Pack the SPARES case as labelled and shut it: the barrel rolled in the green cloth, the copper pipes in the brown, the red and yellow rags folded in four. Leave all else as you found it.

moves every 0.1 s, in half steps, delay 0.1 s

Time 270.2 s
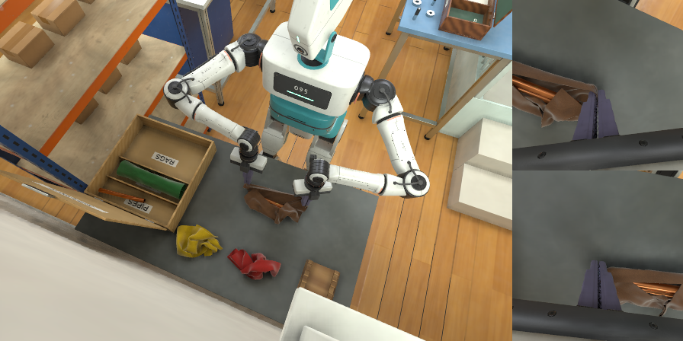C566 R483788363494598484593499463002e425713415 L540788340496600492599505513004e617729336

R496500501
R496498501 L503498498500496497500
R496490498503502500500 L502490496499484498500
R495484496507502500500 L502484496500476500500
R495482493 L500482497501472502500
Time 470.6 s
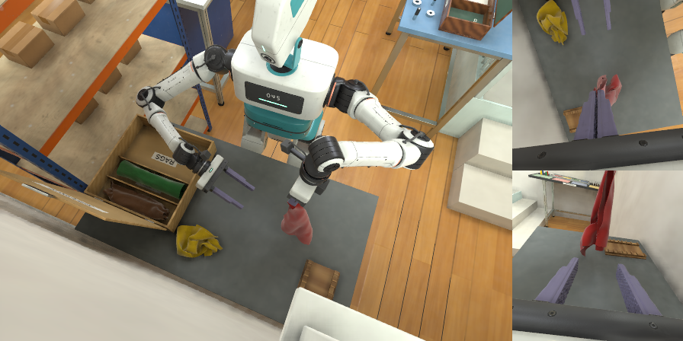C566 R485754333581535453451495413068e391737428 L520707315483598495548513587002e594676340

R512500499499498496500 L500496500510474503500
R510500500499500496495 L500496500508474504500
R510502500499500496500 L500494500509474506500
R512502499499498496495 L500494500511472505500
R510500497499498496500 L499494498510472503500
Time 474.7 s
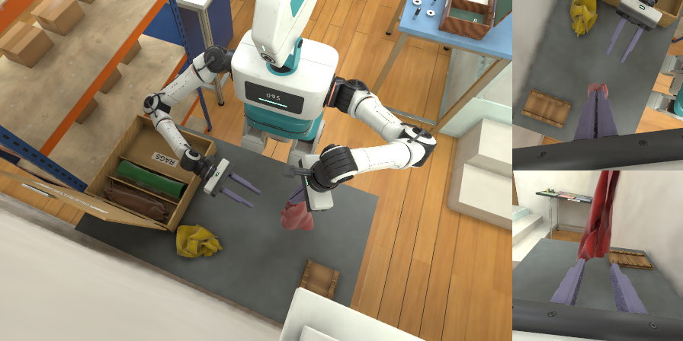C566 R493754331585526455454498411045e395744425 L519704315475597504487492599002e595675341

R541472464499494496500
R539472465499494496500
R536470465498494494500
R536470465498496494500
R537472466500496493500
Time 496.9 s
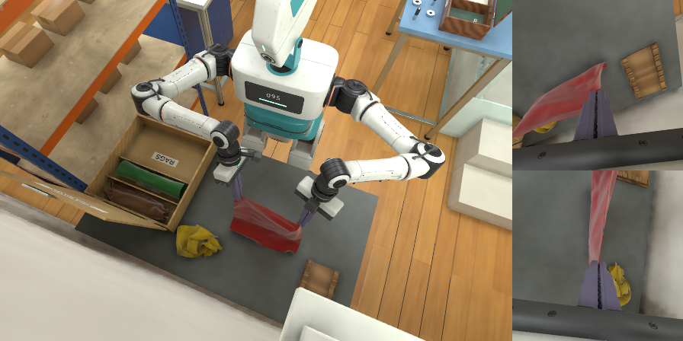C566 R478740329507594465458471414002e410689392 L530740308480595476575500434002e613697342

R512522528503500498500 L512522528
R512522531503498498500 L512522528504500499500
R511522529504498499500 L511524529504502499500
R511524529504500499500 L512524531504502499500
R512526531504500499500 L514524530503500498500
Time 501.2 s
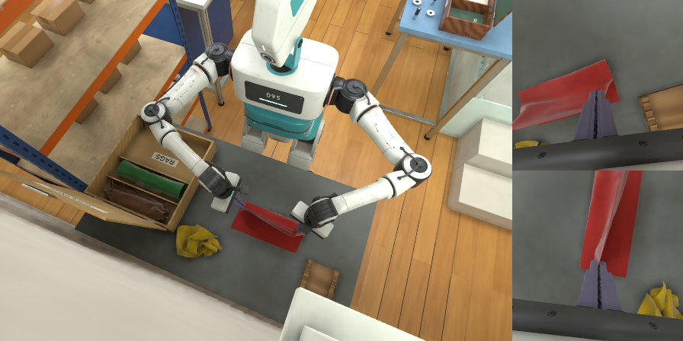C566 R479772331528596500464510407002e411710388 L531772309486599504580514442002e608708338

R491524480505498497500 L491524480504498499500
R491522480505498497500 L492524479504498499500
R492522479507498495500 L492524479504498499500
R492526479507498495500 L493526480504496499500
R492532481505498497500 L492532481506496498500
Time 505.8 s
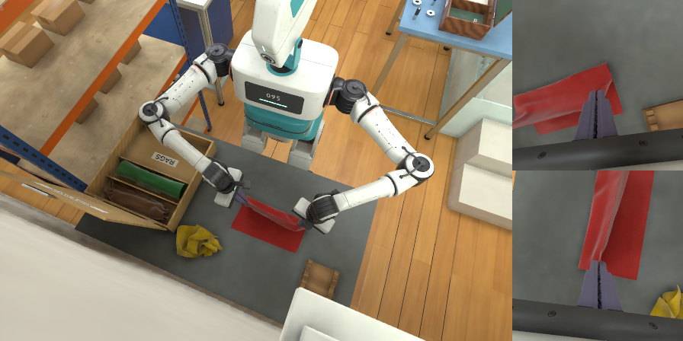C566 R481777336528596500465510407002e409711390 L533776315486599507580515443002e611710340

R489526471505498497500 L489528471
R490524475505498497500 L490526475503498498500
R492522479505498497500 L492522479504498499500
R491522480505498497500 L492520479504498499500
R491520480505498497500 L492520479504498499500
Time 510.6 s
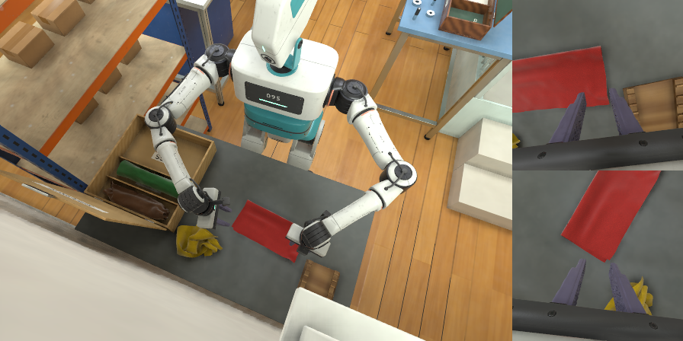C566 R465774322529595504491507401042e414712386 L530777296493600504589508454042e598709334

R485472530483472507500 L508486521497494492500
R485474535484472509500 L509490526498494494500
R485474535484470509500 L505488528498494494500
R485474535484470509500 L507488527498494494500
R486476532486472508500 L505490524499494496500
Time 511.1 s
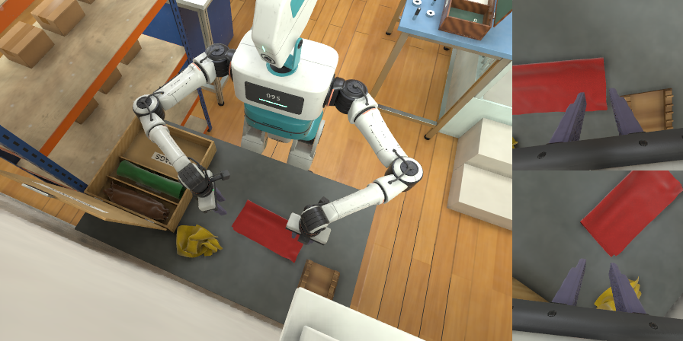C566 R461767331522597495519491402042e404708394 L532772302498600500592502460042e601706335

R489484520492484506500 L503494515500496497500
hold
hold
hold
hold
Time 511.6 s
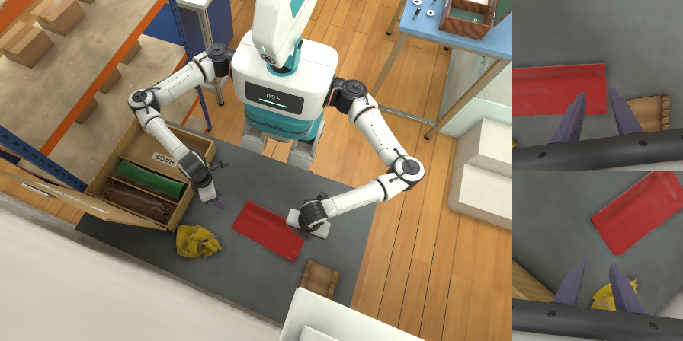C566 R460764334519598492528486405042e400706399 L533771305500600500593500462042e602705335

hold
L503524493501504502504
L502546486501508504500
L503554483502508506500
L501552484502508506500
L501552484502508506500
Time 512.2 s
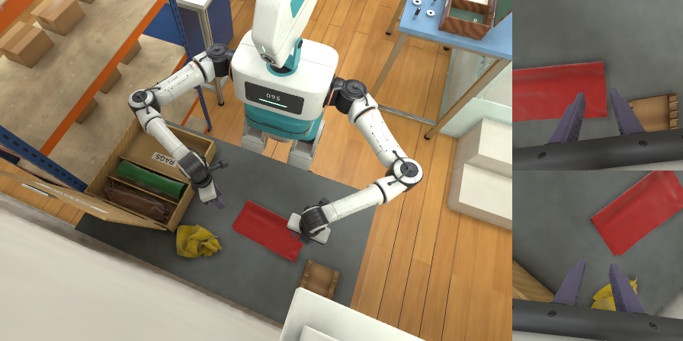C566 R460764334519598492528487405042e400706398 L533779303498600501591503458046e602709335

L501550484502508506500
L501538492
L500526497
R501500502 L500518500498500501500
L501518502
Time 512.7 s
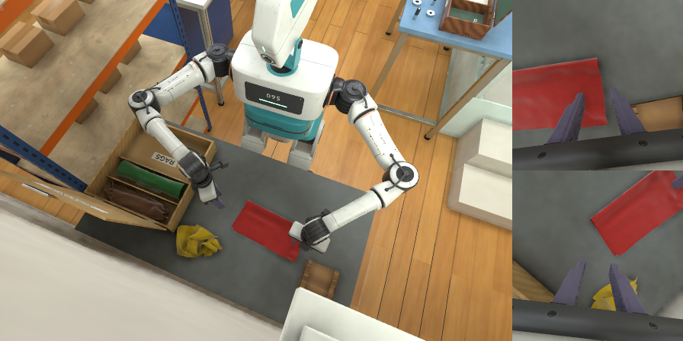C566 R460764334519598492528487405042e400706398 L534791300494600503588507453046e602714335

L500518500
L499518498
L500512500
hold
hold
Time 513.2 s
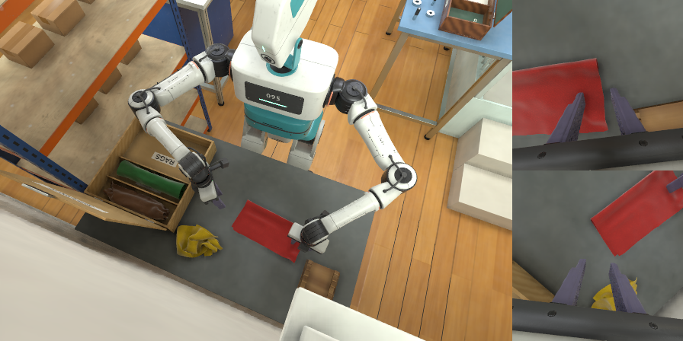C566 R460764334519598492528487405042e400706398 L534795300494600503588507453046e602716336

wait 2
L500504500
L500506500
L498506501
L498506501500500500494
L497506502
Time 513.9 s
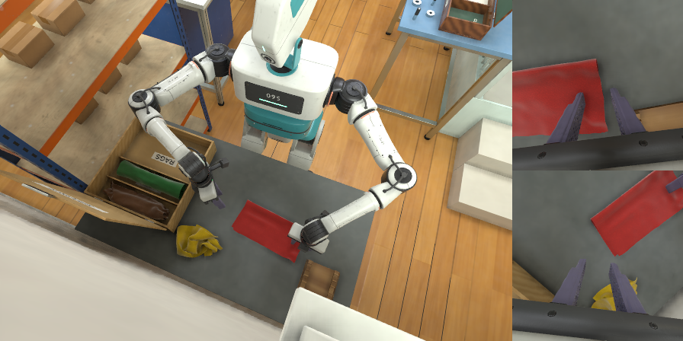C566 R460764334519598492528486405042e400706398 L534796300494600503588507453046e602716336

L495506503501500502488
L492506503
L489506505501500502483
L487506506
L490504507501502502493
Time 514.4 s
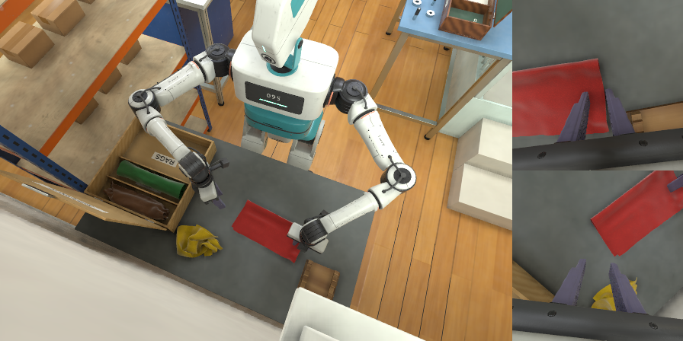C566 R460764334519598492528487405042e400706398 L533796300495600502588506454030e601716335

L490504507
L493504505501500502493
L492506503
L493506505500500500492
L493506505500500500492
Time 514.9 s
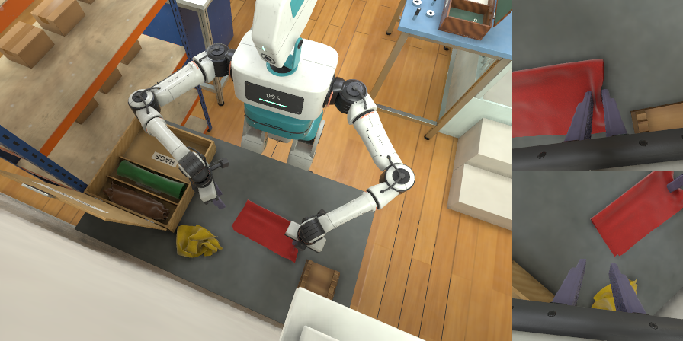C566 R460764334519598492528486405042e400706398 L531796301494600503588507453017e600716335

L495508503500500500495
L495508503500500500495
L496510505
hold
L501508502
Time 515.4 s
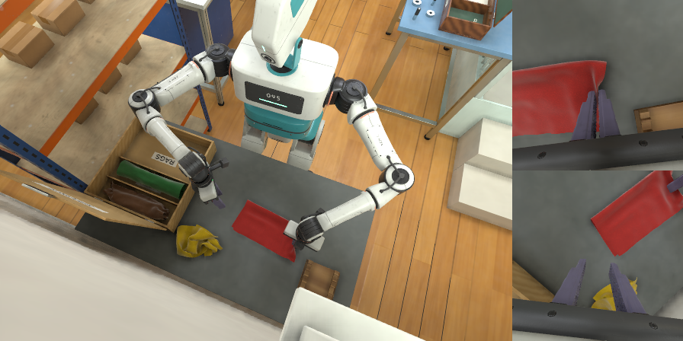C566 R460764334519598492528486405042e400706398 L530795302494600502588507453006e600716335

L501508502
hold
L501508502
hold
L500506500502500499490
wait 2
L501510502500500500500
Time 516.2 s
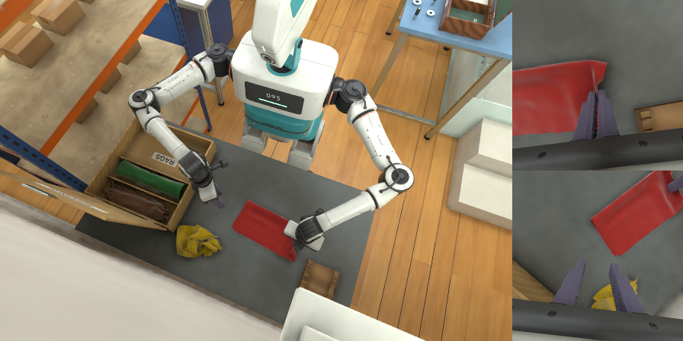C566 R460764334519598492528486405042e400706398 L530795302494600503588507453004e599716335

hold
L503510500
hold
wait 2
R488498504498490501508 L500502503
R478496511496482501500 L495492506
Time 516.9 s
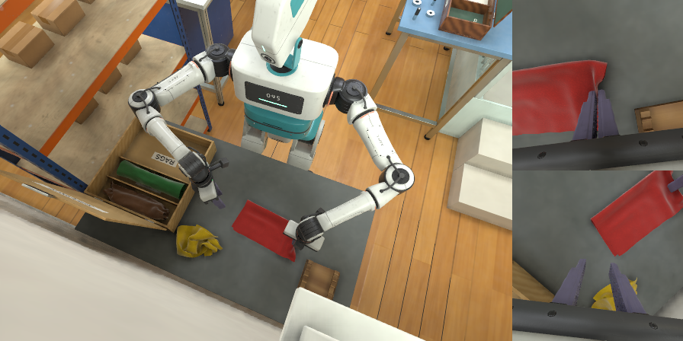C566 R460764335519598492529486405042e400706398 L530795302493600503588507453004e600716335

R473496514496480501500 L492488506
R474496516496480501500 L492484506500498497500
R473496514496480501500 L484474509
R474496516496480501500 L476470512
R474496516496480501500 L472472512
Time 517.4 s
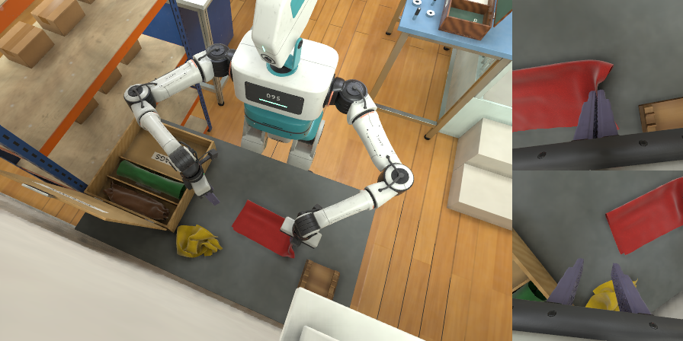C566 R452763338520598491547482413050e396706404 L527789304494600503588506454003e598714334

R473496514497480502500 L472472512499500498500
R473496514497480502500 L475470513
R476496515496480501500 L473472514
R474496516496480501500 L475474513500500497500
R473496514496480501500 L476474512499500496500
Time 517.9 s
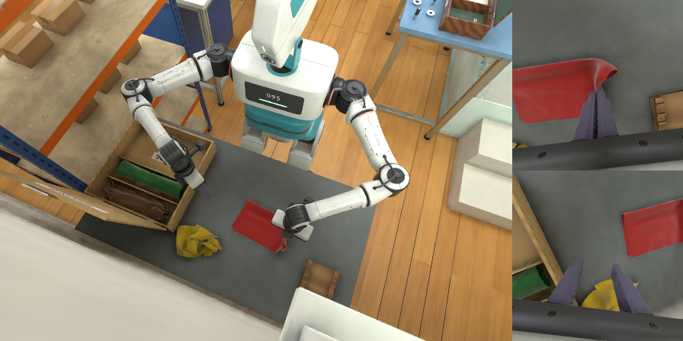C566 R445761343521597491563479425050e392707411 L519782308496600502589505454003e593711332

R473496514496482501500e489492523 L478476511499500496500
R476496515496482501500 L478476511499500496500
R476494515496480501500 L478474511498500497500
R474496516497480502500 L476476512498500497500
R473496514497480502500 L476480512498500494500
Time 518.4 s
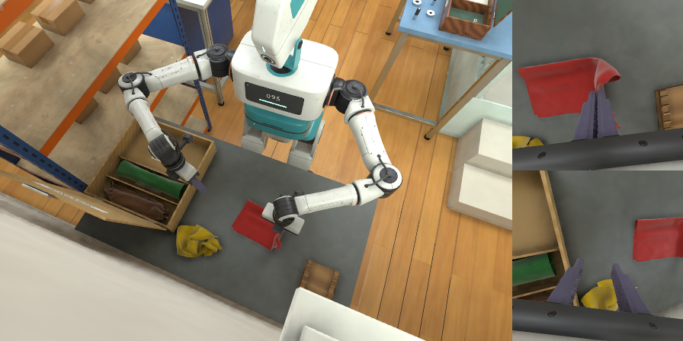C566 R438760347522597490576477439050e388706418 L513775311499600500589501454003e586708331

R473496514496480501500 L476482512498500494500
R474496516496480501500 L475484513498500494500
R476496515497482502500 L476486512497500492500
R486498508498490501500 L476500512497500492500
L476514512497500492500
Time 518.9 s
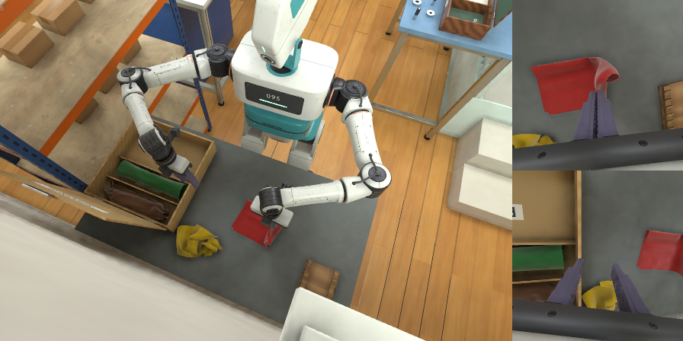C566 R432759351522597491586476454050e386707424 L506770314506600498588494454003e577705330

R500500500500500500500 L476522512497500492500
L476522512496500491500
L476524512495500493500e464500501
L478526513497502495500
L479526512497500495500
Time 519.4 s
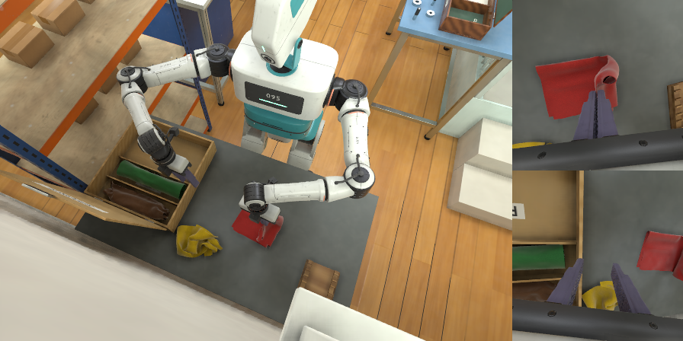C566 R432759351522597491586476455050e386707424 L500776317513599495588486454003e566705330

L476528512498500494500
L476528512498500494500
L476526512497500495500
L475526513497500495500
L475528513498500494500
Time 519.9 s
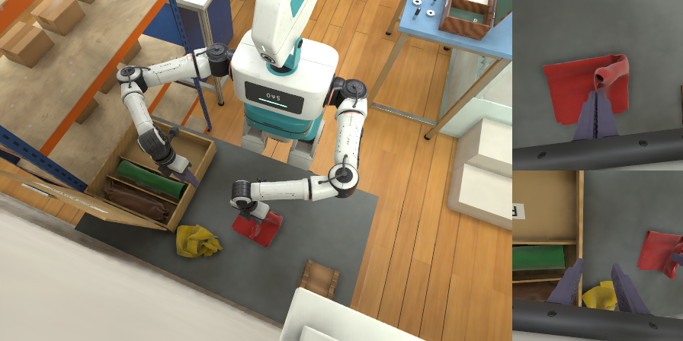C566 R432759351522597491586476455050e386706424 L494784321518598493587480454003e557708331

L475528513498500494500
L475524513497500495500
L484514509
hold
hold
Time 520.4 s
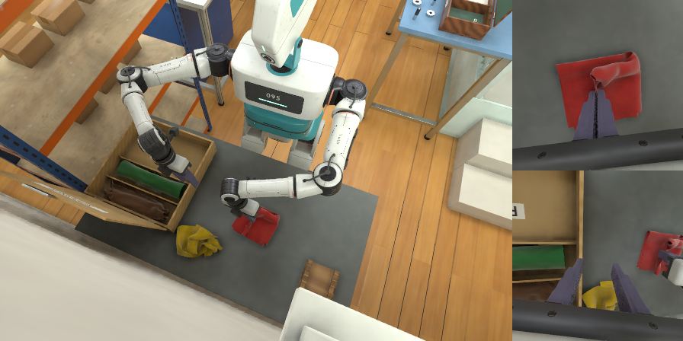C566 R431759351522597491586476455050e386706424 L488789324523597491586476455003e547712334

hold
R491500504 L494500502499500496500
R481500508 L487500506497502492500
R477500509 L484502509496502491500
R480500509 L483500507496500491500
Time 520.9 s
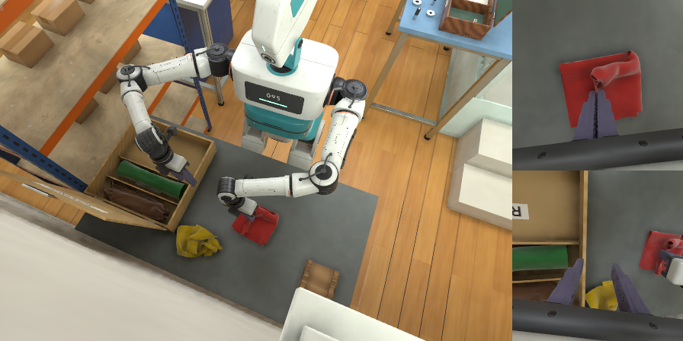C566 R429759352522597491586476455050e385707426 L487790325526596490585472455003e544712335

R480500509 L486500508496500491500
R480500509 L486500508495502493500
R480500509 L486502508495502493500
R480500509 L487506506496500491500
L489508505496500491500
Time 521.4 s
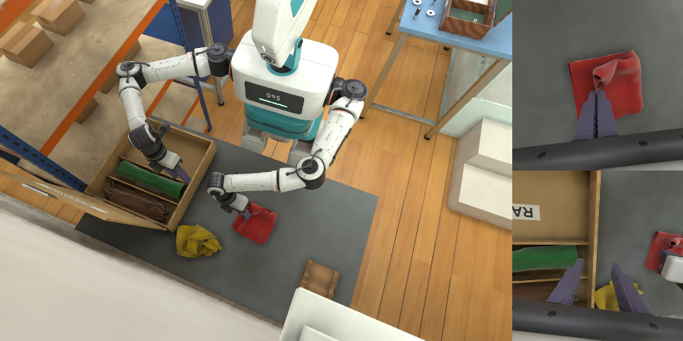C566 R423759354522597491586476455050e384707430 L483790327533593486582464455003e535712339

L489506505497500492500
R500500500 L491506504497500492500
L491506504497500492500
L492504503497500495500
hold
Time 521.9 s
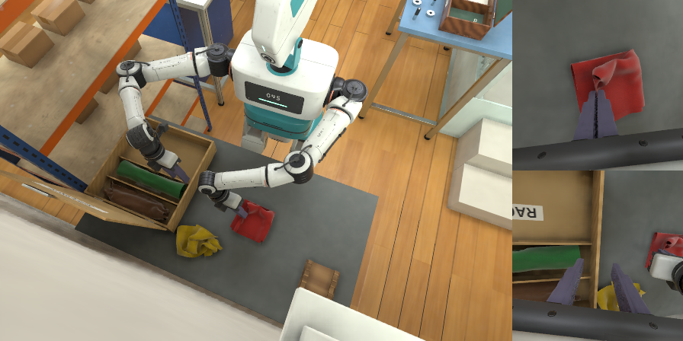C566 R422759355522597491586476455050e384707431 L480792328540590483579457457003e526714345

hold
hold
L497498502
L492498506502498499529
hold
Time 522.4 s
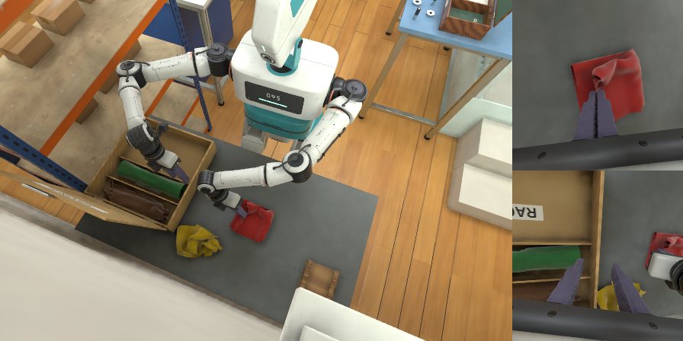C566 R422759355522597491586476455050e384707431 L479792328541590483579456457003e525714346

hold
hold
hold
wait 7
L498498501
L494492502
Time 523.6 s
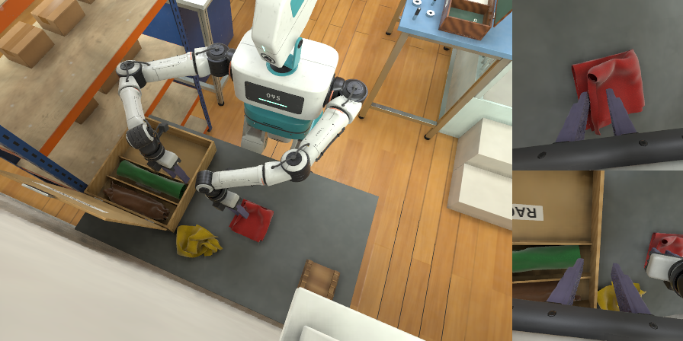C566 R422759355522597491586476455050e384707431 L479792329541590484579456457032e524715347

L491486504
L489484505
L486484505
L486484505
L489482505501500502500
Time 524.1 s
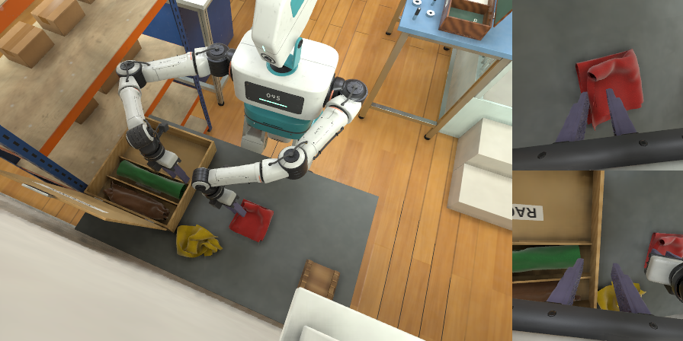C566 R422759355522597491586476455050e384707431 L476788330541590484579456457032e522713348

L496472501505500511500
L503462498508500521500
L508458497510500525500
L509460496510500525500
L522468489509500523500
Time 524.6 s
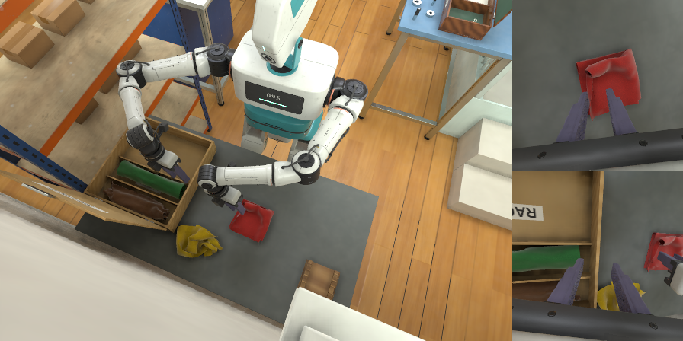C566 R422759355522597491586476455050e384707431 L476779330527596489584471455032e530707342

L536478482511500522500
L544486479509500520500
L545486480508500519500
L545484480508500519500
L542486480510500517500
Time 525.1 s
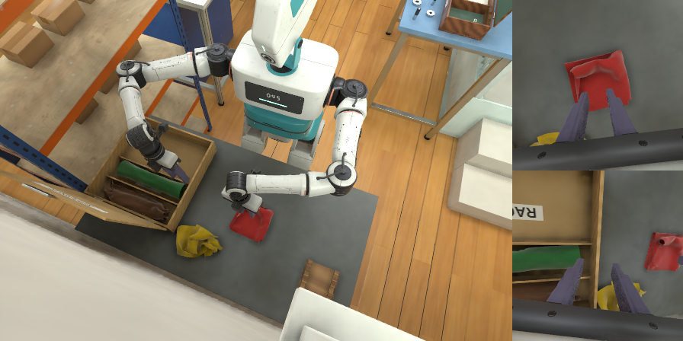C566 R422759355523597491586476455050e384707431 L486773325507600497588493453032e554705332

L525492487
L508498497502498503500
hold
L500500500
L499502498497500500488
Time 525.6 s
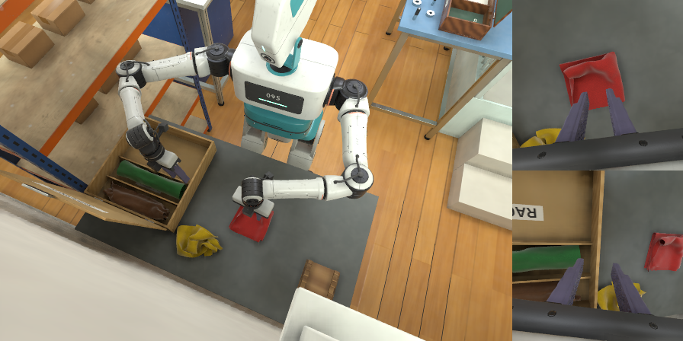C566 R422759355522597491586476455050e384707431 L490771323500600501589501454032e565706330

L493518500490500503500
L488536504480502507500
L486542505474502509500
L485542506473500510500
L483542507474500511500
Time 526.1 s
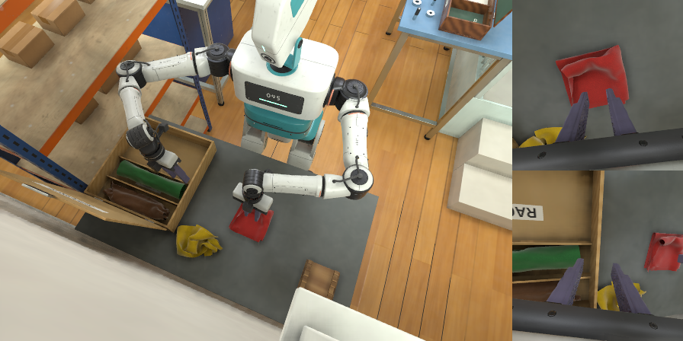C566 R422759355522597491586476455050e384707431 L488779323495599485588497453032e566708330

L483540507476500512500
L489534505486500508500
L495528506
L498526504
L497526507
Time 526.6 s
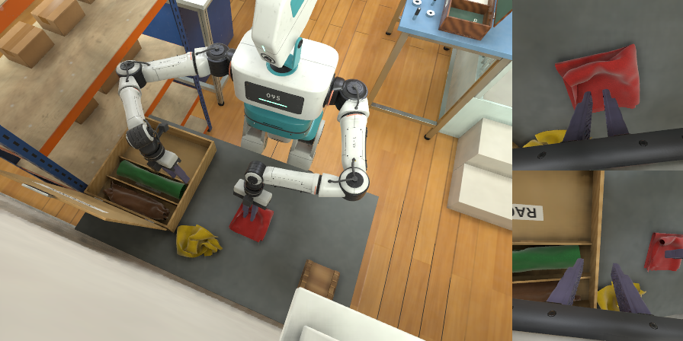C566 R422759355522597491586476455050e384707431 L485788325488595471589497454020e565713330

L499516513
L500504517
L499500520
L499500520
L501500522
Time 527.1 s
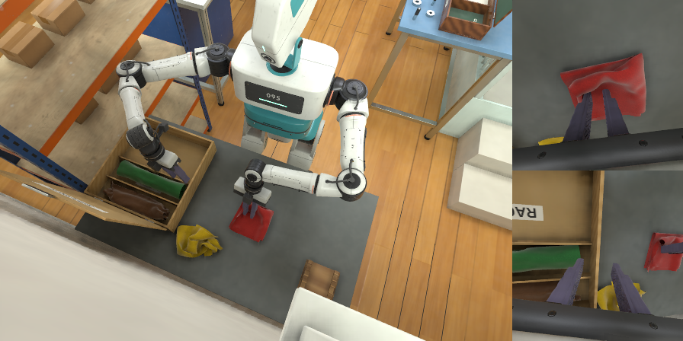C566 R422759355522597491586476455050e384707431 L484791329488595471589497454020e564715330

L501500522
L501500522
L501498522
L501498519
L499500520
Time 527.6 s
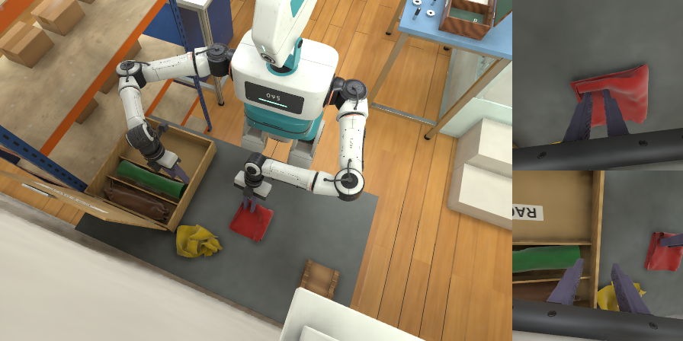C566 R422759355522597491586476455050e384707431 L485791335488595471589497454020e563715330

L499500520
L499498520
L502488516
L502478513
L503474510
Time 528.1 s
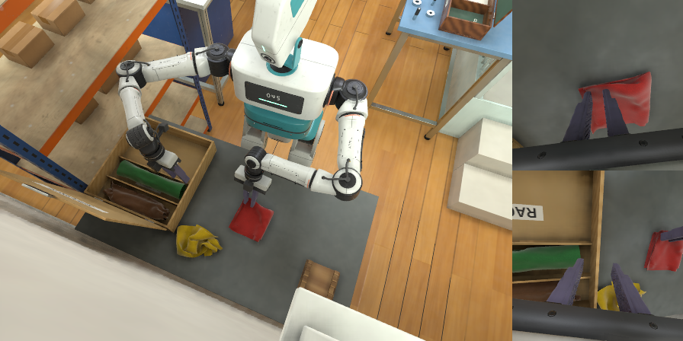C566 R422759355522597491586476455050e384707431 L485789340488595471589497454020e561714330

L505474507502500499500
L514468488507500495500
L526462467514500492500
L530458456517500493500
L530458456518500494500
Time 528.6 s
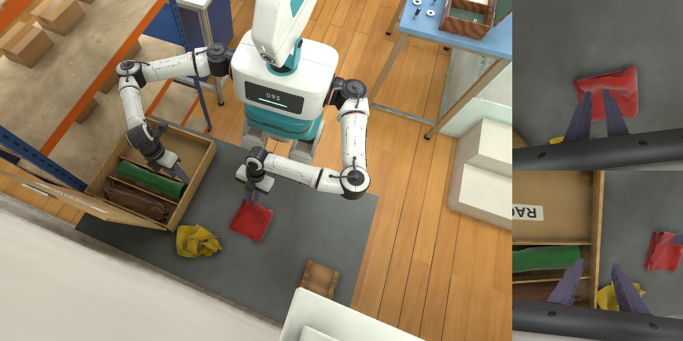C566 R422759355522597491586476455050e384707431 L489780337492597478588497453020e565710330

L529458458517500493500
L527462461515500494500
L517476476509500496500
hold
hold
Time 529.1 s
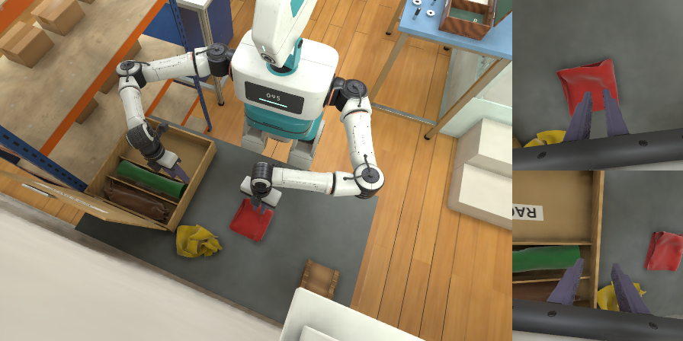C566 R422759355522597491586476455050e384707431 L495771327496599491588499453020e573705329

hold
R531506485501498504492 L531496485501500502522
R562514470500498510500 L562492470504500502500
R576516466500498510500 L578492464507500503500
R573514468500498510500 L575492467506500501500
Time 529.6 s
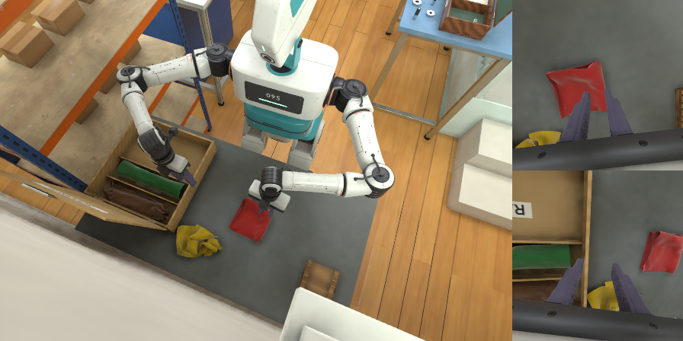C566 R431761351518598491587480455043e385707425 L504770323495600492588501453036e580705330

R571514469500498510500 L573490468506500501500
R573514468499496508500 L575490467504498502500
R572514466499496508500e541490434 L575492467504498502500
R572514466500498510500 L573492468506500501500
R573512468500498510500 L575490467506500501500
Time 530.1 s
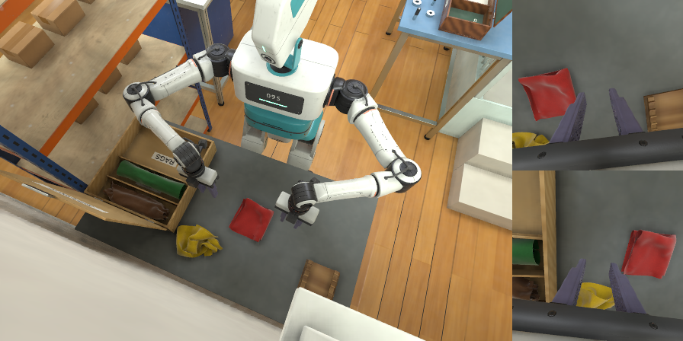C566 R451765342509599492590488458042e395706406 L524768314493600497588505454042e600706334

R573514468499498508500 L575490467506500501500e553492526
R572514466499498508500 L575490467506500501500
R573514468500496510500 L573490468504500502500
R573514468500496510500 L575492467504500502500
R572512466497498510500 L568492469506498501500
